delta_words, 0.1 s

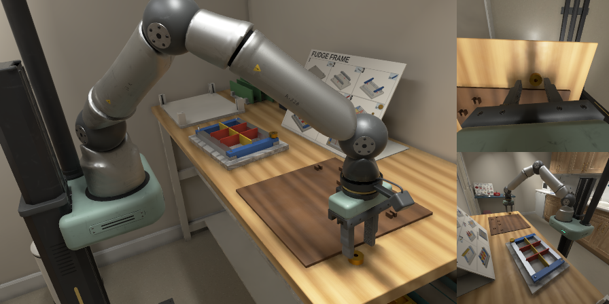R 191 473 545, 0 100 0, -87 0 -49, 46. Camera 513, -5 42 91, 99 12 0

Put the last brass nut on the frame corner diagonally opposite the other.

R left 5 down 12 near 2 tipaway 0
